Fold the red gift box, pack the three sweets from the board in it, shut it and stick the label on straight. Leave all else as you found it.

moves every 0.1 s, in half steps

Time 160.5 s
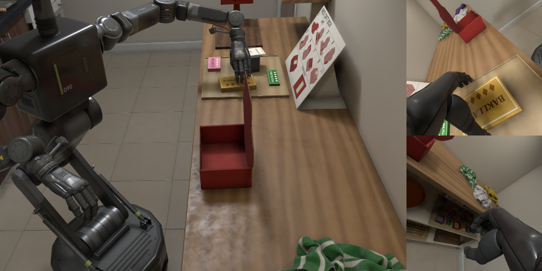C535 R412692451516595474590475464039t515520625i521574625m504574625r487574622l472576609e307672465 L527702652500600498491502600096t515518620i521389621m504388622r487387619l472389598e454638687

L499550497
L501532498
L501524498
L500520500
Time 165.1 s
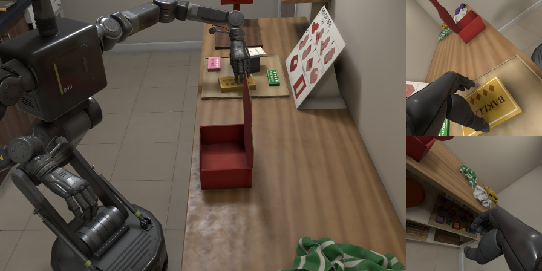C535 R412692451516595474590475464039t515520625i521574625m504574625r487574622l472576609e307672465 L526701652500600498491502600085t515502626i521404627m504401625r487399622l472400605e454638687

Li500499499
L499500497501500498500t500508498i500490497m500492500r500492500l500495497
L498502499500500496500t500513495i500481493m500487497r500486497l501493496
L498504499500500491500i500484494l501493496
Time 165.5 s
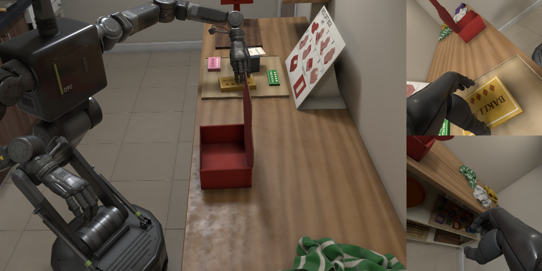C535 R412692451516595474590475464039t515520625i521574625m504574625r487574622l472576609e307672465 L526701652502600498491502600096t515512623i521396625m504394625r487394621l472397603e453638688

L498504499501500489500l500493496
L497506496501500489500i500497498
L498504499500500491500i500497498
L498506499500500491500i500497498
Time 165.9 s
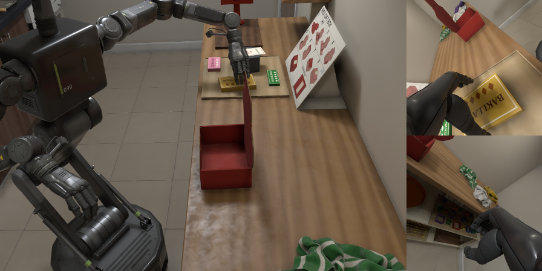C535 R412692451516595474590475464039t515520625i521574625m504574625r487574622l472576609e307672465 L526702652509600499491502600096t515518620i521392623m504388622r487387618l473392600e451635689

L498506499500500491500l499498498
L499510497500500491500
L499522497i500496497
L499534497
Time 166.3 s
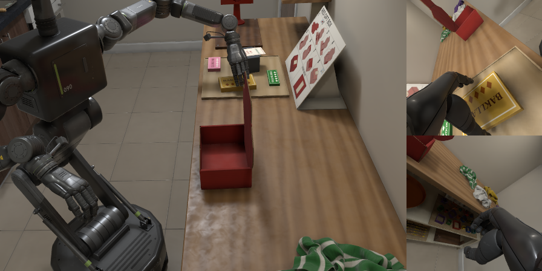C535 R412692451516595474590475464039t515520625i521574625m504574625r487574622l472576609e307672465 L526705652514599499491502600096t515518620i521393623m504388622r487387618l472392600e450634690

L501538498
L501530498i501496497
Li501496497
L500504500i501496497
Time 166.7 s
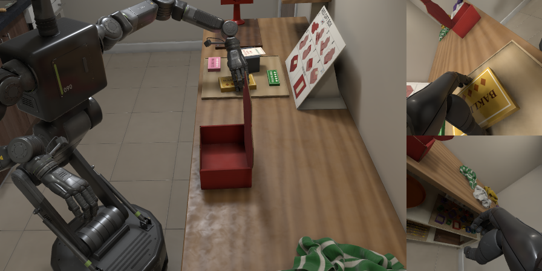C535 R412692451516595474590475464039t515520625i521574625m504574625r487574622l472576609e307672465 L526711652514599499491502600096t515518620i521390623m504388622r487387618l472393600e451636689

Li501496497
Li501495496
Lt500498501i500501500m500503501r500502501l500504503
Lt500493504i500505502m500508503r500508503l500506504
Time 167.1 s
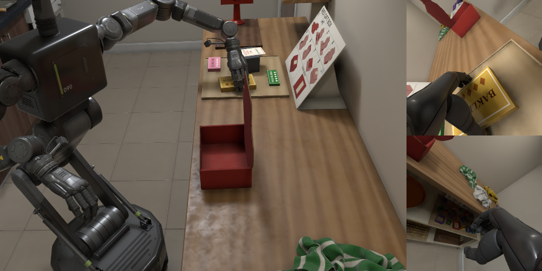C535 R412692451516595474590475464039t515520625i521574625m504574625r487574622l472576609e307672465 L526711652514599499491502600096t515517620i521388621m504389623r487388619l473395602e451636689

Lt500489505i500502501m500512503r500512503
Lt500489504m500511502r500511502l500504502
Lt500495501i500504501m500498499r500503501l499500500
L500500496t500493502i500506502m500497499
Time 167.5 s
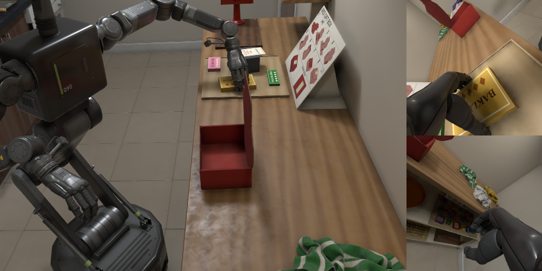C535 R412692451516595474590475464039t515520625i521574625m504574625r487574622l472576609e307672465 L526711652514599499492502600096t515512623i521392623m504396625r487396621l472399604e451636689

Lt500491502i500507503m500499500r500503501l500499500
Lt500490503m500501501r500503501
Lt500486503i500508503m500505501l500504502
Lt501485504i500510503m500505501
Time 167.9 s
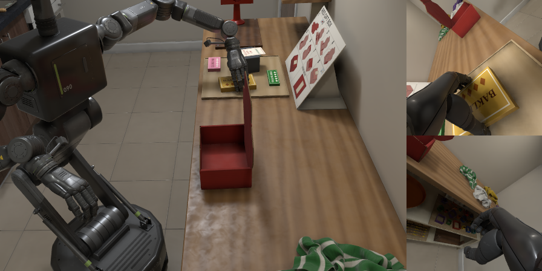C535 R412692451516595474590475464039t515520625i521574625m504574625r487574622l472576609e307672465 L526711652514599499491502600096t514512623i521393623m504397625r487397622l472402606e451636689

Lr500501500
Lt501484504i499511504r500502500
Lt501481504l500498499
hold
hold
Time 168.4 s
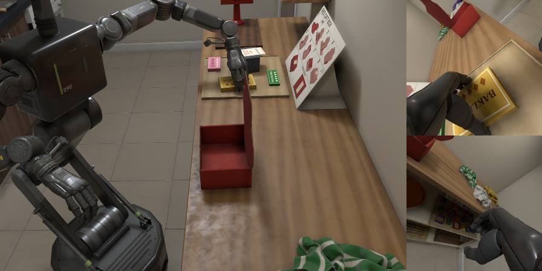C535 R412692451516595474590475464039t515520625i521574625m504574625r487574622l472576609e307672465 L526711652514599499491502600096t515511623i521393624m504397625r487397621l473404606e451636689

hold
Lt501482504i500513504m500504501r501503501
Lt501480504m500505501
hold
Lt501477504i500514504m500504500
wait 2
L501498498t501477504i499514504m500505500r500502500
L499494497t501476504i499515504
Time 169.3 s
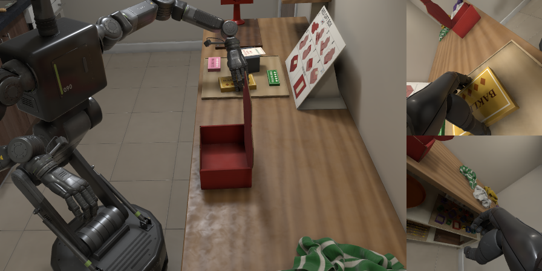C535 R412692451516595474590475464039t515520625i521574625m504574625r487574622l472576609e307672465 L526711652514599499492503600096t515511623i521393624m504397626r488397622l473403606e451636689

L501492498t501475504i499516504m500506500r500503501
L501488498t501474504i500517504r500504501
L501488498t500473504i500516504m500507501
L499486497
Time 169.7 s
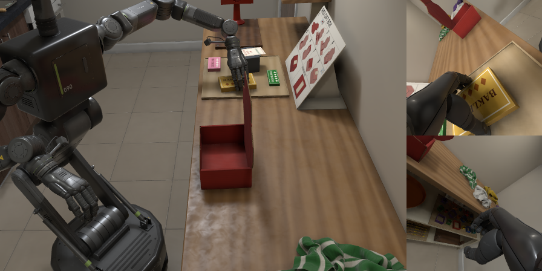C535 R412692451516595474590475464039t515520625i521574625m504574625r487574622l472576609e307672465 L526709652514599499492502600096t516510624i521395624m504397625r488397622l473403606e451635690

Lt500471504i500516504m500508501
Lt500470504i500518505m500509501r500505501
L501496498t499469504m500510501
Lt499468504i500520505
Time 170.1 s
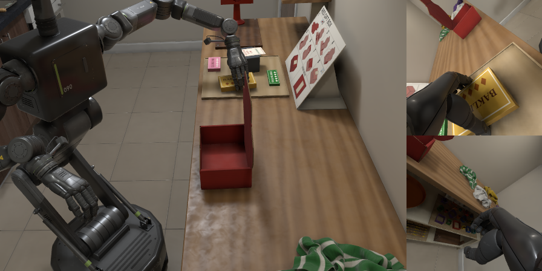C535 R412692451516595474590475464039t515520625i521574625m504574625r487574622l472576609e307672464 L526708652514599499492502600096t516509624i521393624m504397626r487397622l473403606e450635690

Lt499466504
L499496497
hold
L499486497
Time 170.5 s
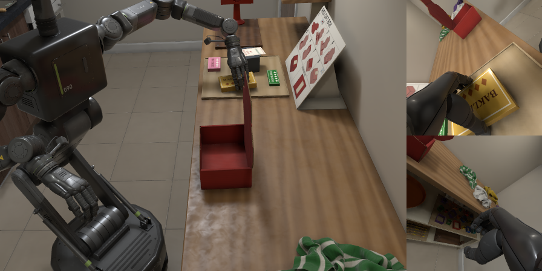C535 R412692451516595474590475464039t515520625i521574625m504574625r487574622l472576609e307672464 L526708652514599499491502600096t515510624i521393624m504397626r487397622l473403606e450635690

L498468499
L501434498
L501400498
L497378489500496500500
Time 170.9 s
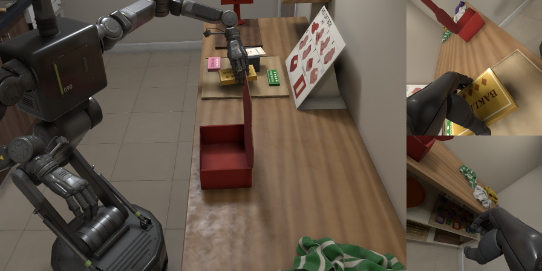C535 R412692451516595474590475464039t515520625i521574625m504574625r487574622l472576609e307672465 L527697652514599499491502600096t515510624i521393624m504397626r487397622l473403606e448632691

L491376475500492500500
L483400448500484500500
L474442413500472500500
L466476386500464500500
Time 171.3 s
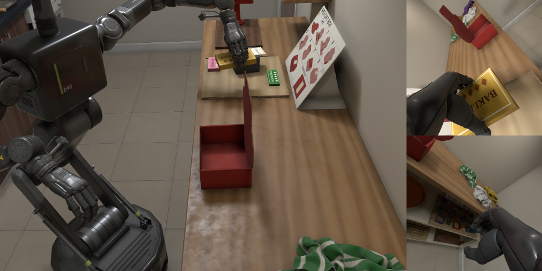C535 R412692451516595474590475464039t515520625i521574625m504574625r487574622l472576609e307672465 L524678646514599500483502599096t515510624i521393624m504397626r487397622l473403606e444626693

L461492374500460500500
L461496372500458500500
L461498372499458502500
L461498374497460501500
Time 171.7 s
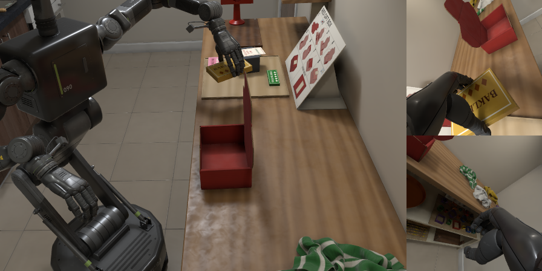C535 R412692451516595474590475464039t515520625i521574625m504574625r487574622l472576609e307672464 L515677618513599506454501589096t515510624i521393624m504397626r487397622l473403606e446625692

L462500373497458501500
L465498376498458499500e589626432
L466498374498456499500e600636395
L464496373501458498500e601618368
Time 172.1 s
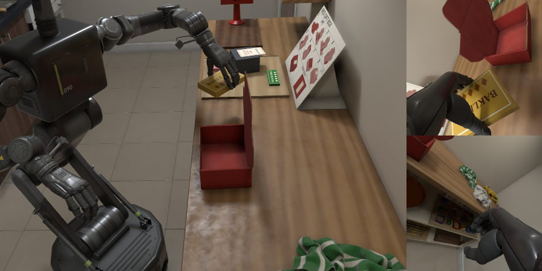C535 R412692451516595474590475464039t515520625i521574625m504574625r487574622l472576609e307673464 L508677593511599508430502572096t515510624i521393624m504397626r487397622l473403606e462648679

L464496373500458500500
L469500374502458501500
L478504372502458501500
L490512372503458499500e547516330
